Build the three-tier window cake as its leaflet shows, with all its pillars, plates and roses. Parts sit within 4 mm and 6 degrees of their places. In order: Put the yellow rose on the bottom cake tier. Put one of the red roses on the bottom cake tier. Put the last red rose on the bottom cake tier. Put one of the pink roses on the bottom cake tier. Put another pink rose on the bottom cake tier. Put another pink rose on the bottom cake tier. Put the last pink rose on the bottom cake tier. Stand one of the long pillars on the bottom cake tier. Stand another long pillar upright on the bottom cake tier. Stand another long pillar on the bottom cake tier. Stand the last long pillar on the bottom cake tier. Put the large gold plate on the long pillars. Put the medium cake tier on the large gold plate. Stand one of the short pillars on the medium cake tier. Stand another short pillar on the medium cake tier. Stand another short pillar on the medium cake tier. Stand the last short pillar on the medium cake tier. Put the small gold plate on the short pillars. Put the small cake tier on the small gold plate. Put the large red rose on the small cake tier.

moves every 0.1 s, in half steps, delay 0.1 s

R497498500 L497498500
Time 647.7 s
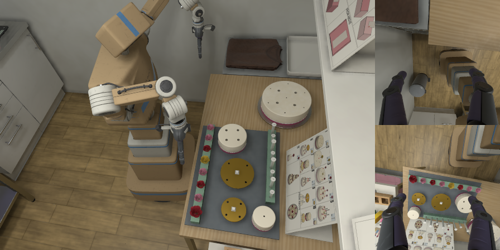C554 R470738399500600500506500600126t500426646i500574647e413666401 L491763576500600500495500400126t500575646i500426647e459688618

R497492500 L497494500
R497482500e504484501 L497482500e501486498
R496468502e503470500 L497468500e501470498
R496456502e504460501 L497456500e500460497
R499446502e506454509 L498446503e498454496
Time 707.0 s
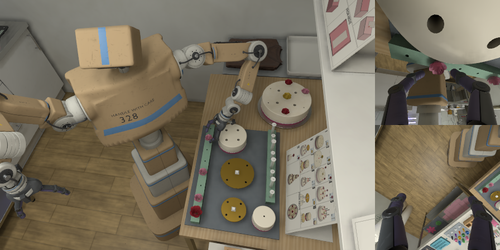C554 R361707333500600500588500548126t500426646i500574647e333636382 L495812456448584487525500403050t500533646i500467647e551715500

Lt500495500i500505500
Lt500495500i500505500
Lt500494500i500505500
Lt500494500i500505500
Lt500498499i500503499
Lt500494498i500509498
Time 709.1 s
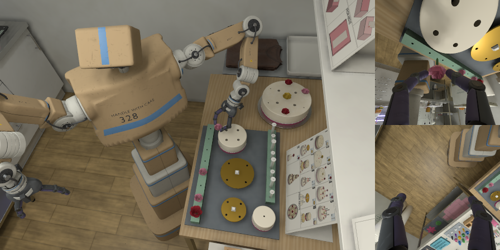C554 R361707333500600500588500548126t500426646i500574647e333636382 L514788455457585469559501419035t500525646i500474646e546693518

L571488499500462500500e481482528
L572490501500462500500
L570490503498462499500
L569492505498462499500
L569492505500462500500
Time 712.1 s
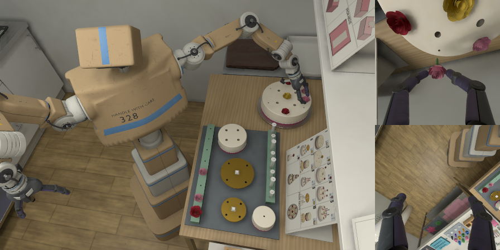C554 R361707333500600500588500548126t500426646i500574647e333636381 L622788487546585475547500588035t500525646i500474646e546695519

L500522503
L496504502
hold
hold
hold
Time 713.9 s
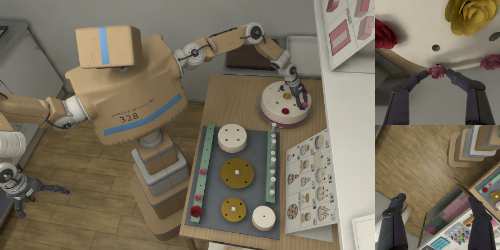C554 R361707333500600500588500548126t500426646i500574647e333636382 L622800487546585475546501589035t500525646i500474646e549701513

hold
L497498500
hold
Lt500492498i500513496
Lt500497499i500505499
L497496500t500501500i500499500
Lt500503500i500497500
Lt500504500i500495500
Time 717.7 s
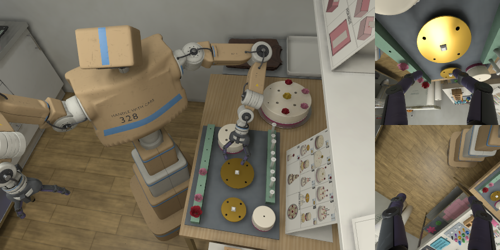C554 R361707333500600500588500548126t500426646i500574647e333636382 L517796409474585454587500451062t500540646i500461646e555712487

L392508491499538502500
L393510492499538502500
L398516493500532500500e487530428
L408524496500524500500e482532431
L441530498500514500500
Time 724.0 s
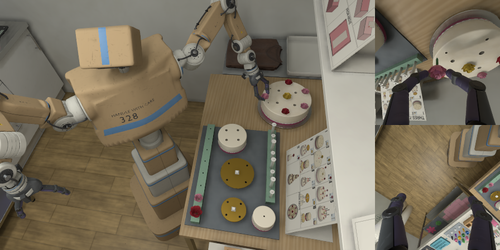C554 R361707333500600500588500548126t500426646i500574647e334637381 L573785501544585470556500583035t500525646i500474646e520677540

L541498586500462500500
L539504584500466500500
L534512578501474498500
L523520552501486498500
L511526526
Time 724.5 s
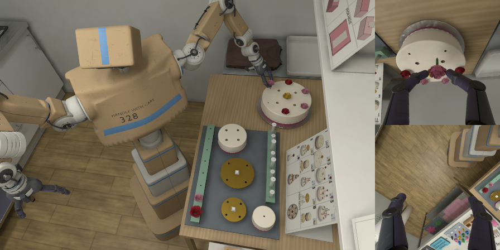C554 R361707333500600500588500548126t500426646i500574647e334637381 L584788524550585484530500596035t500525646i500474646e520681541

L503516510501498498500
hold
hold
hold
hold
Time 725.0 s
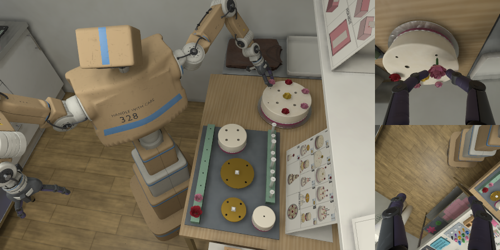C554 R361707333500600500588500548126t500426646i500574647e334637381 L585791526551585485528500596035t500525646i500474646e521683541

hold
hold
L497498498
hold
L497496500
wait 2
L499504502
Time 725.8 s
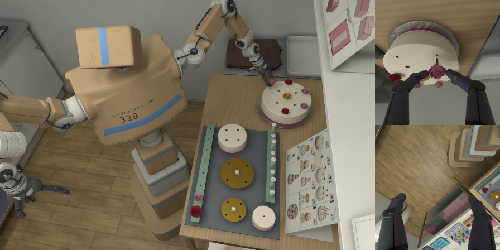C554 R361707333500600500588500548126t500426646i500574647e334637381 L585791525551585485528500596035t500525646i500474646e521683541

L502512501499500502500
L502514501
L499514502
L498518499
L497524500
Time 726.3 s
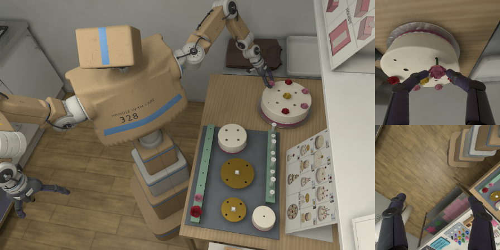C554 R361707333500600500588500548126t500426646i500574647e334637381 L585796525550585484528501596035t500525646i500474646e523686541

L497526500
L497522500
L497512500
hold
hold
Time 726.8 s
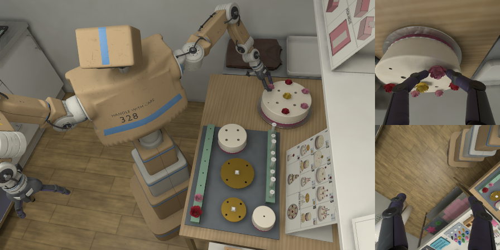C554 R361707333500600500588500548126t500426646i500574647e334636381 L585800525551585485528501596035t500526646i500474646e525690540

hold
L499498502t500492498i500512497
Lt500497499i500504499
Lt500501500i500499500
Lt500503500i500497500
Lt500505500i500495500
L498492499t500514500i500487500
L497474500t500511500i500490500
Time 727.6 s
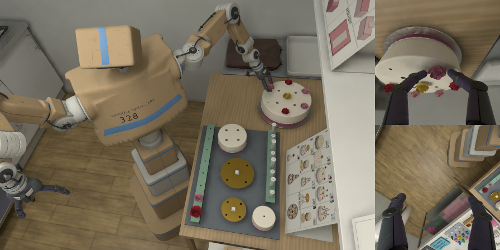C554 R361707333500600500588500548126t500426646i500574647e334637381 L585800525550585485528501596049t500533646i500467646e525690540

L496456499
L494448491
L494450475500504500500
L487462445500512500500
L481480416500522500500e504490495
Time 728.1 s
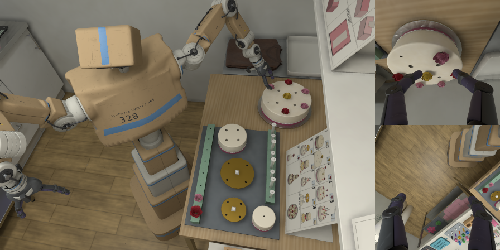C554 R361707333500600500588500548126t500426646i500574647e334636381 L584789519550585483532500595062t500540646i500461646e522681540

L479490399498532499500
L477496395498536499500
L473500397500536500500
L471502396499538502500
L469502394499540502500
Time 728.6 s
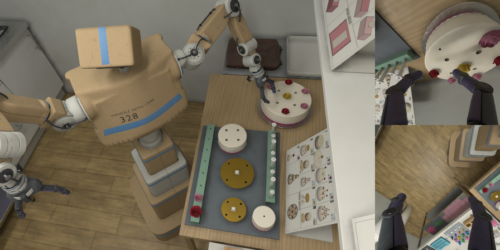C554 R361707333500600500588500548126t500426646i500574647e334636381 L578789491542585468560500580062t500540646i500461646e528682536

L467500395500538500500
L463502397500538500500
L459502402497538500500
L458500403497536500500
L453500402500536500500
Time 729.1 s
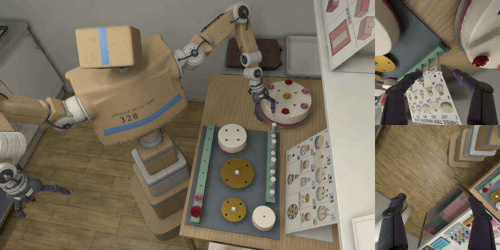C554 R361707333500600500588500548126t500426646i500574647e333636382 L567790462528585455584500554062t500540646i500461646e538687529

L449502404500538500500
L445502406500538500500
L441500408500538500500
L440500410500538500500
L438502413500538500500
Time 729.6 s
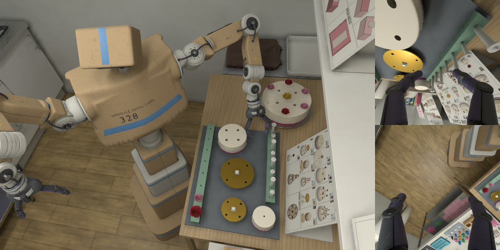C554 R361707333500600500588500548126t500426646i500574647e333636382 L552791436511585449598500520062t500540646i500461646e547696516

L433502412499536502500
L429500414499538502500
L427500417500538500500
L425502421500538500500e521534413
L421502423500538500500e517528408
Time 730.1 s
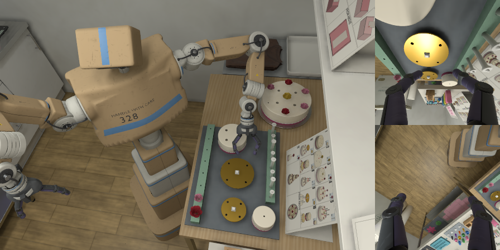C554 R361707333500600500588500548126t500426646i500574647e333636382 L533793413492585448599501485062t500540646i500461646e554707497

L418500426498538499500
L417500430500536500500
L415500433500536500500
L412502434500538500500
L410502437500538500500
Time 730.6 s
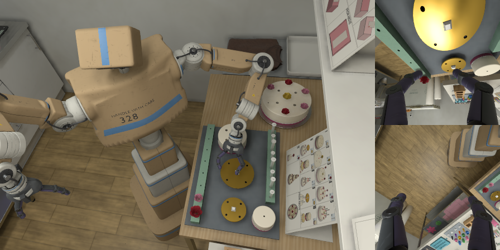C554 R361707333500600500588500548126t500426646i500574647e333636382 L510794393474585454588500452062t500540646i500461646e554715471

L406500439500538500500e473512397
L407504440500538500500e463512397
L409510444500536500500e455512401
L416522449499530502500
L425536456497524500500
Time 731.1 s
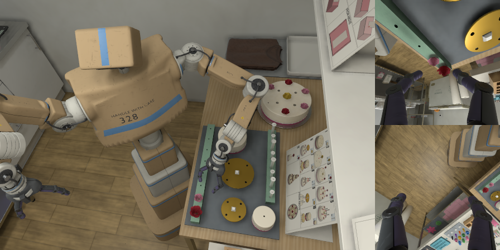C554 R361707332500600500588500548126t500426646i500574647e333637382 L485797377460585466566501425062t500540646i500461646e543719444

L455542476498514499500
L483538492
L497522500
hold
L502498504500500500500
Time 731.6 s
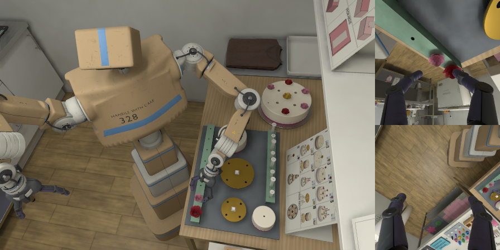C554 R361707333500600500588500548126t500426646i500574647e333636382 L479805373458585468561500421062t500540646i500461646e537724438

hold
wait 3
L502498504
hold
hold
hold
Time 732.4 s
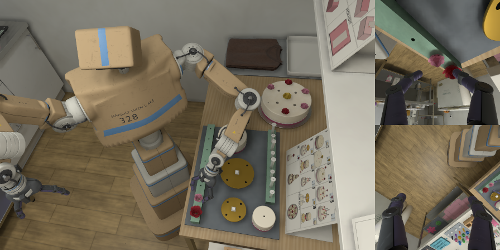C554 R361707332500600500588500548126t500426646i500574647e333637382 L479805374458585468561500421062t500540646i500461646e537724438

L499514504t500495500i500505500
L498530506
L499534504t500495500i500505500
L502530504t500495500i500505500
L500518503i500505500
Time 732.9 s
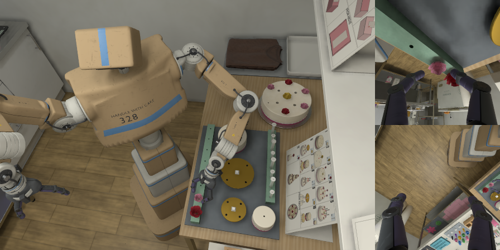C554 R361707332500600500588500548126t500426646i500574647e333637382 L479813374458585468561501421051t500534646i500466646e535728438

Lt500496500i500505500
L500498503t500496500i500505500
Lt500496500i500505500
Lt500496500i500504500
Lt500496500i500504500
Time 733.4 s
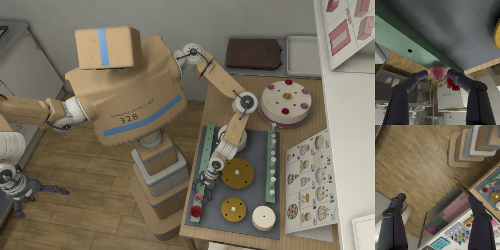C554 R361707332500600500588500548126t500426646i500574647e333637382 L479813374458585468561501421036t500527646i500474646e535728438

Lt500499500i500503500
Lt500495499i500509498
Lt500491497i500515495
Lt500489497i500516495
Lt500488497i500516495
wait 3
L500494503
L500476503
L500456503
L505436504
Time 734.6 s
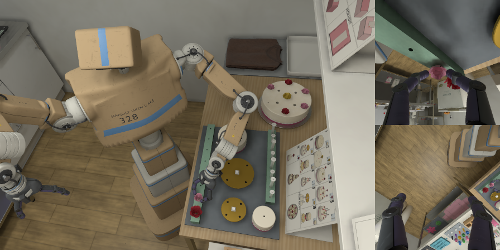C554 R361707332500600500588500548126t500426646i500574647e333637382 L479810374458585468561500421035t500526646i500475646e536726439

L510424510500496500500
L530422527500486500500
L552428544500478500500e552456557
L572446557500472500500e553462575
L581470566502470501500e549476592
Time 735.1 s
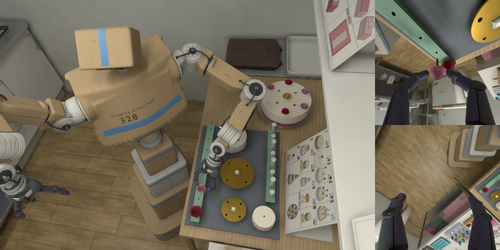C554 R361707332500600500588500548126t500426646i500574647e333636382 L490790382464585461573499431035t500526646i500475646e548715451

L583486570502468501500e539484597
L581492571502468501500
L580494573500470500500
L582496574500468500500
L579496577500468500500
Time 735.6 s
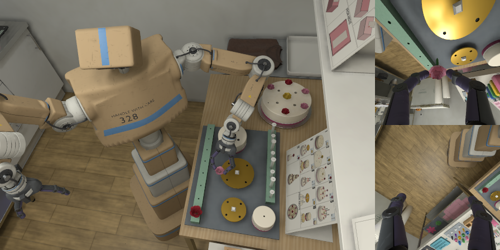C554 R361707333500600500588500548126t500426646i500574647e333636382 L510788399475585453588500453035t500526646i500475646e555711479

L575494577500468500500
L572494577500468500500
L571494581500468500500
L567494583500470500500
L568494586500468500500
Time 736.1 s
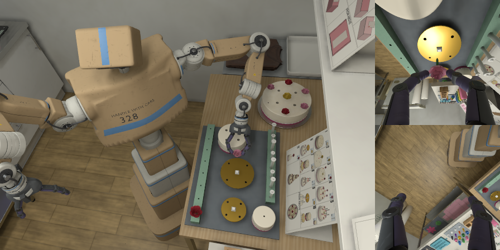C554 R361707333500600500588500548126t500426646i500574647e333636382 L533787423492585448599500485035t500526646i500475646e551702507

L563494585500468500500
L562494587500468500500
L559494587500470500500e458464566
L559494592500468500500
L556494592500468500500
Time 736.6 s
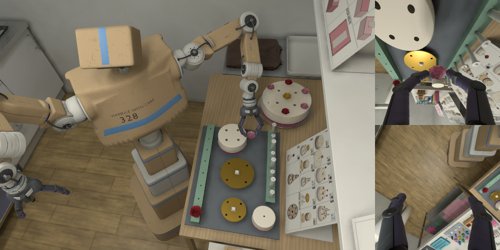C554 R361707333500600500588500548126t500426646i500574647e333636381 L549786444506585448599500512035t500526646i500475646e540691526

L553496593501468498500
L552494594501468498500
L549494597500468500500
L546494595498468499500e459480532
L545494596500468497500e461486528
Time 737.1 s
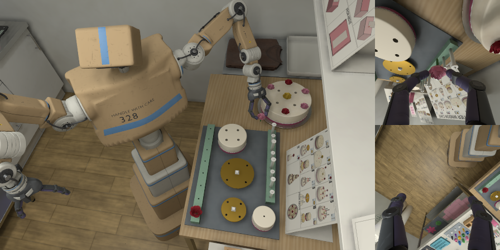C554 R361707333500600500588500548126t500426646i500574647e333636381 L565785472523585452590500543035t500526646i500475646e529683536

L543494600501468498500e465488524
L541498598500468500500e467492520
L539506592500474500500e479502514
L533512580500482500500e491512508
L522522554501488498500
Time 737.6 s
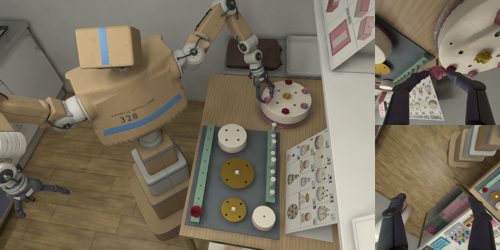C554 R361707333500600500588500548126t500426646i500574647e334636381 L576786495533585459577500563035t500526646i500475646e522682541

L509526524
L503516510
hold
hold
hold
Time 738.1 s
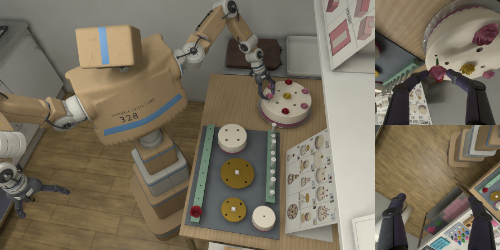C554 R361707333500600500588500548126t500426646i500574647e334636381 L578791501535585461575500566035t500526646i500475646e523685541

hold
hold
L496496499
L494496498
hold
hold
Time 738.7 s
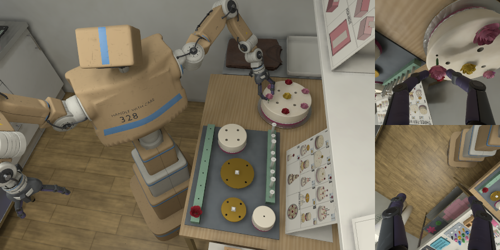C554 R361707333500600500588500548126t500426646i500574647e334636381 L578791500535585461575499566035t500526646i500475646e523685541

hold
L500506500
L501512498
L498514499
L497514500
L497520500
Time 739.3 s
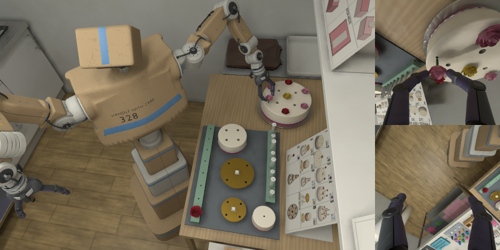C554 R361707333500600500588500548126t500426646i500574647e334636381 L578794500535585461575500566035t500526646i500475646e525687540

L497524500
L497524500500500500500
L499522502
L499512502
hold
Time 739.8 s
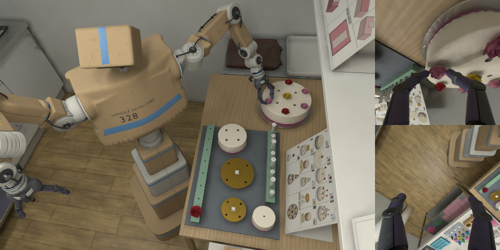C554 R361707333500600500588500548126t500426646i500574647e334636381 L578801500535585460575500566035t500526646i500475646e527692539

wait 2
Lt500491497i500512497
L497498500t500497499i500504499
Lt500501500i500499500
Lt500503500i500497500
Lt500505500i500495500
L499494502t500507500i500492500
L499478502i500494500
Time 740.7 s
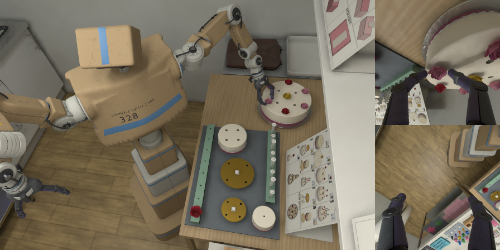C554 R361707333500600500588500548126t500426646i500574647e334636381 L578800500535585461575500566046t500532646i500469646e527691539

L497460500
L496448495
L496446485500502500500
L498456456500506500500
L499470429499512502500
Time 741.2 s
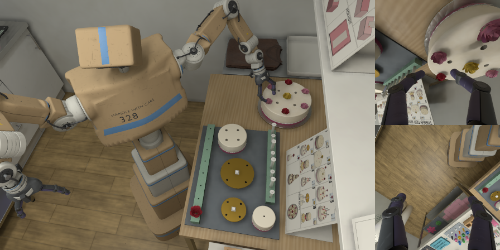C554 R361707333500600500588500548126t500426646i500574647e334636381 L578789495534585460576499565052t500535646i500466646e525683539

L497482410499518502500
L498490403500520500500e531516478
L498494403498522499500e538522473
L498494403498522499500e542522467
L496502412500516500500e542526464
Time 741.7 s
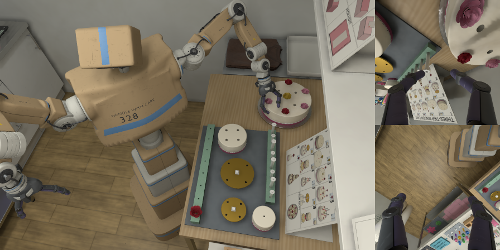C554 R361707333500600500588500548126t500426646i500574647e333636381 L578787470526585454587500549052t500535646i500466646e534687532

L497514425500512500500
L496524455
L498526483
L497514498
hold
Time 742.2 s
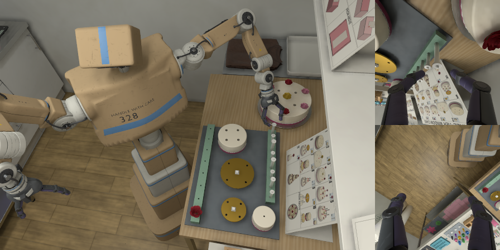C554 R361707333500600500588500548126t500426646i500574647e333636381 L577792458523585453590500545052t500535646i500466646e541692525

hold
hold
L500516500t500495500i500504500
L500532500
L498538499t500495500i500504500
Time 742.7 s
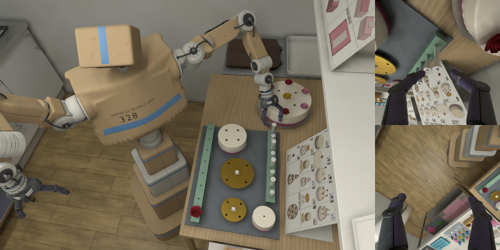C554 R361707333500600500588500548126t500426646i500574647e333636381 L578796458523585453590500545046t500531646i500468646e543694523

L499532502t500495500i500504500
L498518503t500495500i500504500
L496504502t500495500i500504500
Lt500496500i500504500
Lt500496500i500504500
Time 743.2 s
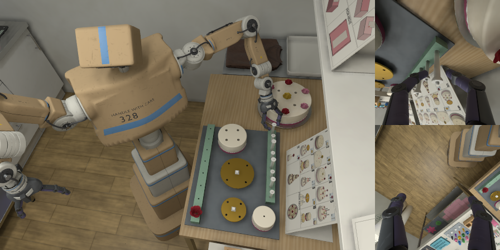C554 R361707333500600500588500548126t500426646i500574647e333636381 L578801458524585453589500545033t500524646i500474646e545696520

Lt500496500i500504500
Lt500496500i500504500
Lt500496500i500504500
Lt500496500i500504500
Lt500496500i500504500
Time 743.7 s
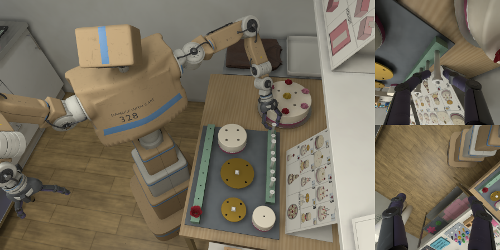C554 R361707333500600500588500548126t500426646i500574647e333636381 L578801458524585453589500545021t500518646i500480646e545696520

Lt500496500i500504500
Lt500496500i500504500
Lt500496500i500504500
Lt500496500i500504500
Lt500499500i500501500
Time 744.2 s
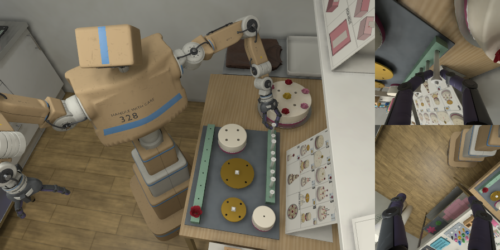C554 R361707333500600500588500548126t500426646i500574647e333636381 L578801458524585453589500545011t500512646i500484647e545696520

Lt500496498i500506497
Lt500492496i500513495
Lt500490495i500515493
Lt500491496i500514494
L497480500t500491496i500515494
